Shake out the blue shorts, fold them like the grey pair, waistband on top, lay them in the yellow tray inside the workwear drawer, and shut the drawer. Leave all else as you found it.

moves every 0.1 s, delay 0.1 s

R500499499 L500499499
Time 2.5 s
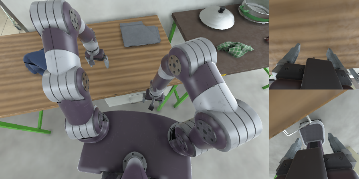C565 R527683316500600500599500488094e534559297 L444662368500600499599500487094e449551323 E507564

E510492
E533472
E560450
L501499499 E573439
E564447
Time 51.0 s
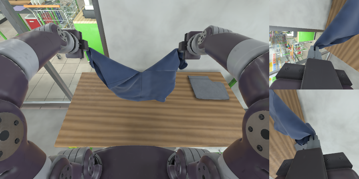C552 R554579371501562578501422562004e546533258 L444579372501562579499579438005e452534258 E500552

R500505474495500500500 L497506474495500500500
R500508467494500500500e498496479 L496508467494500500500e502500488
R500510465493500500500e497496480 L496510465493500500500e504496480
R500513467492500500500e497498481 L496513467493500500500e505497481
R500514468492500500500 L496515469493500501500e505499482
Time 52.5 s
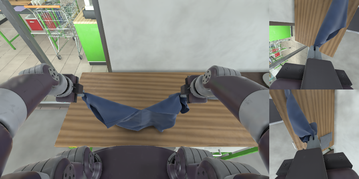C552 R553609327500589545501455589004e542535237 L441609328500589545499545411005e458535239 E500552

R500534521 L500533522
R500533527 L500533528
R500532529 L500532530501500500500
R500530529502500500500 L501530529502500500500
R500528529e505506546 L501528530503500500500
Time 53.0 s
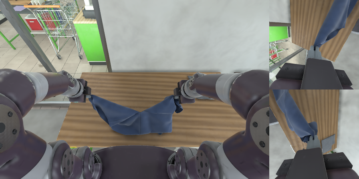C552 R554629340500590544501456590004e547532263 L441629341500590543499543410005e451532264 E500552

R500526530503500500500e505510544 L501526531503500500500
R500526531503500500500 L501525532503500500500
R501525532503500499500 L500524533503500500500
R501525532503500499500 L500524533503500500500
R500524532503500500500 L501523533504500500500
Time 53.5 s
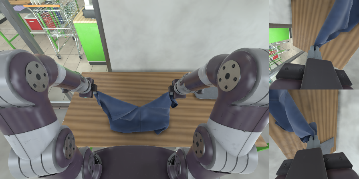C552 R554642357501588547501453588004e549538287 L441643358500589546499546411005e448538286 E500552

R499523531504500500500 L501523533504500500500
R500523531504500500500 L500522532504500500500
R500523532504500500500 L500521533504500500500
R500522533504500500500 L500521533504500500500
R500521533504500500500 L501521533504500500500
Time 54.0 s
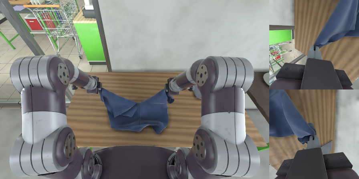C552 R554655373500586551501449586004e550550298 L441655374500587550499550413005e447550298 E500552

R500521532504500500500 L501521533504500500500
R500521532504500500500 L500520532504500500500
R500520532504500500500 L500520532504500500500
R500520531504500500500 L500519532504500500500
R500520531504500500500 L500519531504500500500
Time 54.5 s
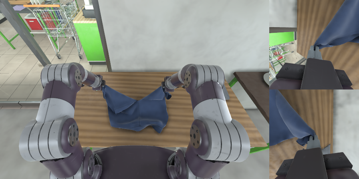C552 R554668391500583555500445583004e550570312 L441669392500584555499555416005e446569313 E500552

R499520530504500500500 L500519531505500500500
R499518530504500500500 L500519530505500500500
R500518529504500500500 L500518529504500500500
R500518529504500500500 L500517529504500500500
R500518529504501500500 L501517529504500500500
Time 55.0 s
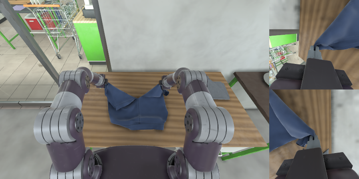C552 R554680407500581559500441581004e551585323 L441680408500581559499559419005e446585323 E500552

R500517528504501500500 L501516528504500500500
R500516527504500500500 L500516527504500500500
R500515526504500500500 L500515526504500500500
R500515525504500500500 L500514526
R500514523 L500513523503500500500
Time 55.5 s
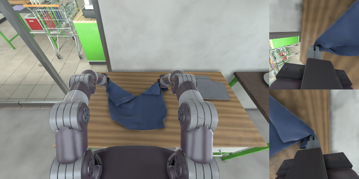C552 R554689419501578563501437578004e551596330 L442689420501578563499563422005e446596330 E500552

R500508515503500500500 L500508514
hold
L499496500
L499497498
R501499499500500500500
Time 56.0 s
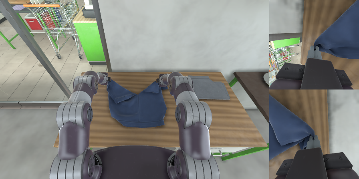C552 R554692425501576565501435576004e551603334 L442692426501577564499564423005e446602335 E500552

hold
hold
R500498498
hold
B501499500
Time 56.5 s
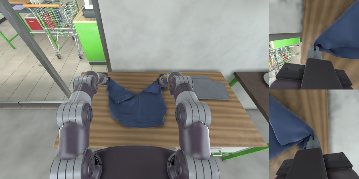C552 R554692424501576564501436576004e551603334 L442692426501577564499564423005e446603335 E500552

B508494500
B519486500
B531476500
B539470499
B541469499
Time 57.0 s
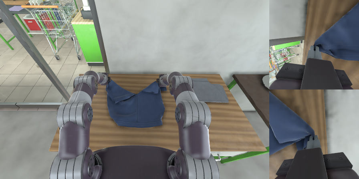C552 R555692425501576564500436576004e552603335 L442692426501577564499564423005e447603336 E500552

B537472500
B527480500
B514490500
hold
hold
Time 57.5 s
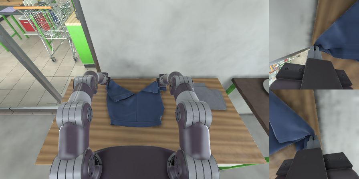C552 R553692424501577564501436577004e550602332 L441692425500577564499564423005e445602333 E500552

hold
hold
hold
hold
hold
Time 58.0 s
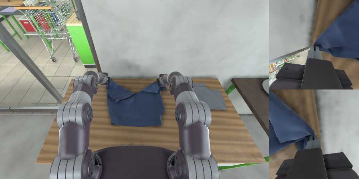C552 R554692424501577564501436577004e551603333 L442692425501577564499564423005e446603334 E500552

hold
hold
hold
R501499498500500500540 L500499498500500500540
R500499498500500500540 L500499498500500500540
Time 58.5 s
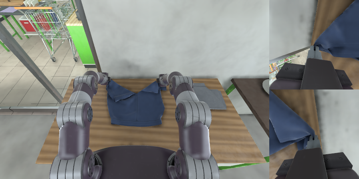C552 R554692425501576564501436576004e551603334 L442692426501577564499564423006e446603335 E500552

R500499498500500500533 L500499498500500500528
hold
hold
hold
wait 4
R501498497 L500498497
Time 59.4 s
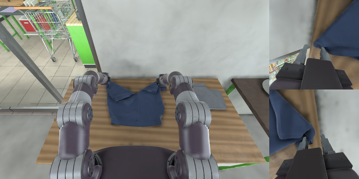C552 R554692425501577564500436577047e551603334 L442692426501577564499564423047e446602335 E500552

hold
hold
hold
hold
R500486490499500500500 L500486489499500500500
R501473482497500500500 L501473481497500500500
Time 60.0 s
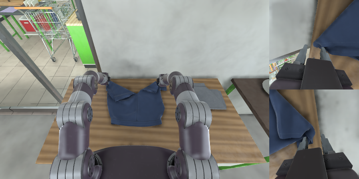C552 R554692424501577564501436577047e551602334 L442692425501577564499564423047e446602335 E500552

R501465476496500500500 L501465475496500500500
R501468472496500500500 L502468471496500500500
R500474470495500500500 L504474470495499500500
R499482468494499500500 L505483468494499500500
R497491466491500501500 L506492465492500500500
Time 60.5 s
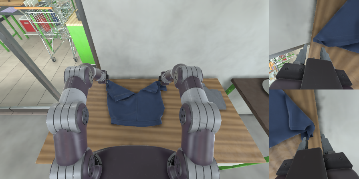C552 R554677413501580559500441580047e551583329 L443677414500581559499559420047e447582329 E500552

R495498461489500501500 L508498460489500500500
R493501455487500500500 L511502455487500500500
R492502452487500500500 L513503452486500500500
R492502449486500500500 L514502450486500501500
R491501449486500500500 L515501449486500501500
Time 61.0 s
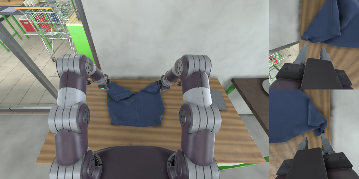C552 R551675393500590544500456590047e549568325 L448675393501590544500544410047e450567325 E500552

R491500450486500500500 L515501451486500500500
R491500452486500500500 L515502453487500500500
R492502456487500500500 L513503456488500500500
R493505459488500500500 L511505459488500500500
R494512461490500500500 L509512462489500500500
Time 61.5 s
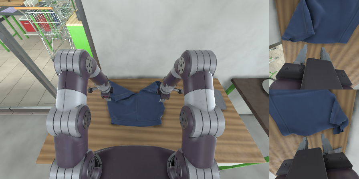C552 R546676369500598522500478598047e546561320 L456676369500597522499522403047e454560320 E500552

R495518464491500500500 L508519464491500500500
R495523466492500500500 L507524466492500500500
R496526469492500500500 L505526469492500500500
R496527471493500500500e498511506 L504527472493500500500e505517516
R497525475494500500500e497517515 L504526475494500500500e503510510
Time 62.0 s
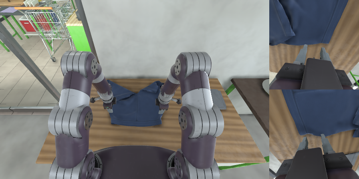C552 R544687351500600506500494600047e544564322 L459686351500600506499506400047e458564322 E500552

R498515484496500500500 L503516484496500499500
hold
hold
hold
hold
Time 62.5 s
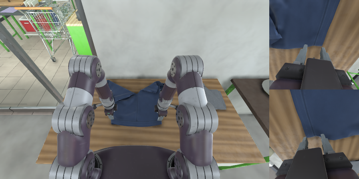C552 R543694344500600500501500600047e543570326 L460694344500600500499500400047e459569326 E500552

hold
R500500501 L500500500
R500500501 L500500501
hold
hold
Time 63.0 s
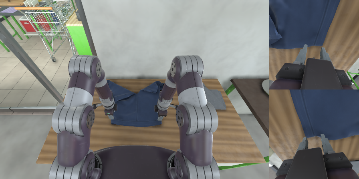C552 R543695344500600500501500600047e543570326 L460695345500600500499500400047e459569326 E500552

hold
R502505498 L500505496
R504511497 L501511494
R505515497 L501515493
R504516497 L501516494
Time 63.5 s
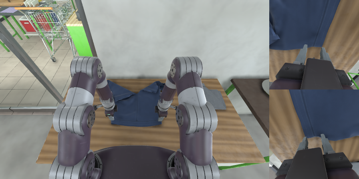C552 R544698344500600500500500600047e544572327 L461698344500600500499500400047e459571327 E500552

R503517497 L501517495
R502517497 L501517496
R501517498 L500518497
R500517499 L499518499
R500516499 L499516500
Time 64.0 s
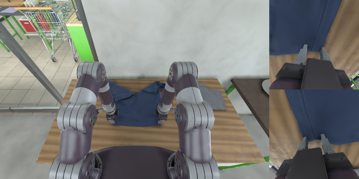C552 R545707343500600500501500600047e545581331 L461708342500600500499500400047e460580331 E500552

R500514499 L500513499
R500507499 L500507499
R500506499 L500503499
hold
hold
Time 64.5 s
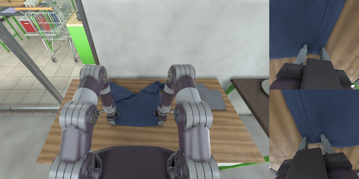C552 R545711344500600500500500600047e545585334 L461712343500600500499500400047e460585333 E500552

Le501501507
R500506499500500500492 L500502500500500500492
Le502501507
Le502501507
Le502501506
Le502501506
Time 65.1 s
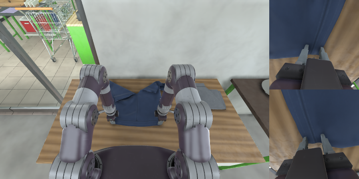C552 R545711344500600500500500600047e545585334 L461712343500600499499499400039e460585334 E500552

Le502501506
Le502501506
Le502501506
R500506499500500500492 L500502500501500500493
Le502501506
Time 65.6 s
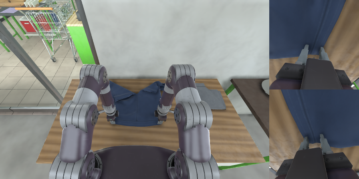C552 R545711344500600500501500600034e545585333 L461712342500600500499500400034e460585334 E500552

Le502501506
Le501501506
R500506500500500500490 L500502500500500500492
R500506500500500500490 Le501501505
R500506500500500500493 L500502500500500500493
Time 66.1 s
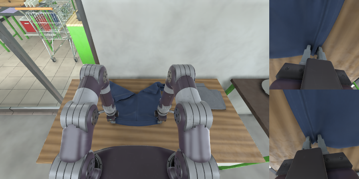C552 R545711344500600500500500600026e545585334 L461712342500600500499500400026e460585334 E500552

hold
R500506500501500500490 L500502500501500500492
R500506500501500500490
R500506501500500500493
R500506501500500500494 L500502500500500500495
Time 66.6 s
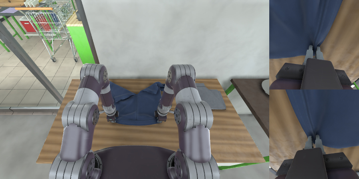C552 R545711344500600500500500600011e545585333 L461712343500600500499500400013e460585335 E500552

R500506501
hold
hold
L500502500500500500494
hold
hold
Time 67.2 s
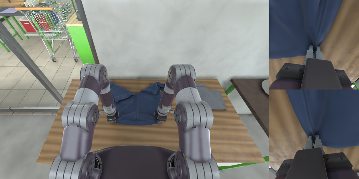C552 R545711344500600500500500600011e545585333 L461712343500600500499500400011e460585334 E500552

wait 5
R500493501 L500488501
R500479502 L499475503
R501469501500500500495 L498466503
R501464500500500500495 L498464501
R501462500 L498462502
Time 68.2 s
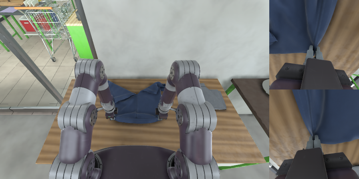C552 R545701343500600500500500600006e545578329 L460701343500600501500501400011e459576330 E500552

R501461502 L498462505
R501461505502500500500 L498462507502500501500
R501461507505500500500 L499460508505500501500
R501460508507500500500 L499459509507500500500
R500458510508500500500 L499458510507500500500
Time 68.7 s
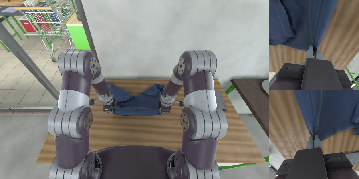C552 R546681346500600506500494600006e546560319 L460681347500600506499506400011e458560319 E500552

R500458512508500500500 L500458512508500500500
R500458514508500500500 L500457513508500500500
R500457516508500500500 L500457514508500500500
R500457517508500500500 L500456515508500500500
R500457517508500500500 L500456515508500500500
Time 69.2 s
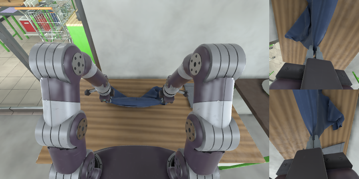C552 R546658354500598521500479598006e546546304 L460658354500598520500520402011e456545304 E500552

R500456516508500500500 L500456515509500500500
R500456516509500500500 L500456515509500501500
R500456517511500500500 L500456516510500501500
R500457518511500500500 L500456517511500500500
R500457519511500500500 L500456518511500500500
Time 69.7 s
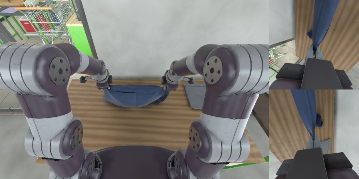C552 R546635363500593537500463593006e546538290 L460635363500593537499537407011e455537290 E500552

R500457520511500500500 L500456519511500500500
R500457519511500500500 L500457518510500500500
R500458518510500500500 L499457517510500500500
R500458516510500500500 L499458515511500500500
R500459514510500500500 L500458513511500500500
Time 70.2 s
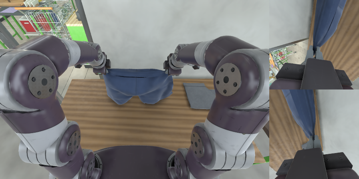C552 R546611374500584554500446584006e546534279 L460611374500584555499555416011e454533279 E500552

R500458513511500500500 L500458512510500500500
R500459511510500500500 L500459510510500500500
R500460510510500500500 L499460509509500500500
R500462509509501500500 L500461508509500500500
R500463507509501500500 L500463507509500500500
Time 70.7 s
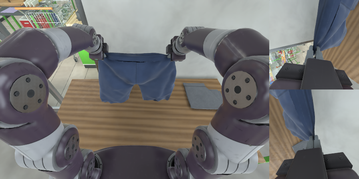C552 R545591380500574567500433574006e546533274 L460591380501574567499567426011e453532274 E500552

R500464507508500499500 L500464506508500500500
R501467505507500499500 L499467504507500500500
R500480502505500500500 L499479502505499500500
R500492500
L500498499501500501500
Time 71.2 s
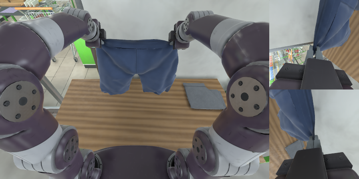C552 R546577383500566575500425566006e546532271 L460577383500566575500575434011e453532271 E500552

hold
hold
hold
R500498498
hold
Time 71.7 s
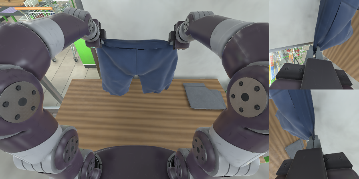C552 R546577383500566575500425566006e546532271 L460577383500566575499575434011e453532270 E500552

hold
hold
hold
hold
hold
